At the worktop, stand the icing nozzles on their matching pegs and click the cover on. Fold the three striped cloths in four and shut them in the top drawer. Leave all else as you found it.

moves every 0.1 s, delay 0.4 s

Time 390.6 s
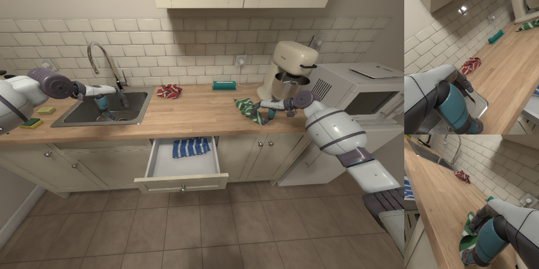C544 R589622415484597519438475575049t521523654i530593655m506593655e637600280 L398594397506599516465517408072t522488654i530396655m506396655e336544262 E495545

Rt500505500i500494500m500495500
Rt500505500i500494500m500495500
Rt500505500i500494500m500495500
Rt500505500i500494500m500495500
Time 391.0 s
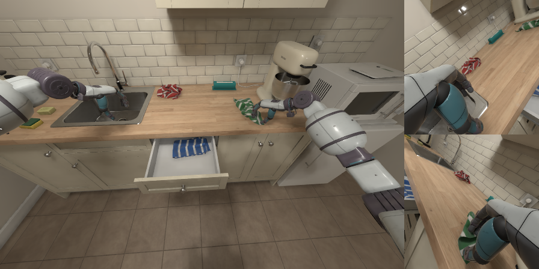C544 R589623415484597519438475575035t521529654i530585655m506586655e637600280 L397594397505599516465517408072t522488654i530396655m506396655e336544261 E495545

Rt500506500i500494500m500495500
Rt500506500i500494500m500495500
Rt500506500i500493500m500495500
Rt500506500i500493500m500495500
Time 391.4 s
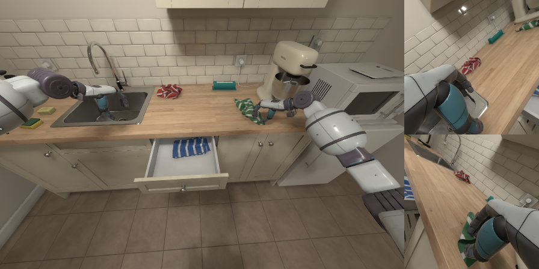C544 R589623415484597519438475575023t522535654i530578655m506580655e637600280 L397594397505599516465517408072t522488654i530396655m506396655e336544262 E495545

Rt500506500i500493500m500494500
Rt500506499i500493499m500494499
Rt500506500i500492499m500494500
Rt499506500m500495500
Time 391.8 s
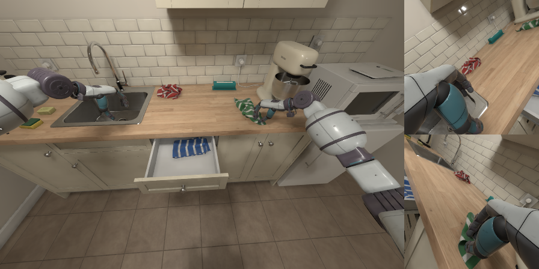C544 R589623415484597519438475575009t522542654i530570655m506574655e637600280 L397594397505599516465517408072t522488654i530396655m506396655e336544262 E495545

Rm500495500
Rt500508499m500495500
Rm500497500
Rt502510497i499493498m500498499
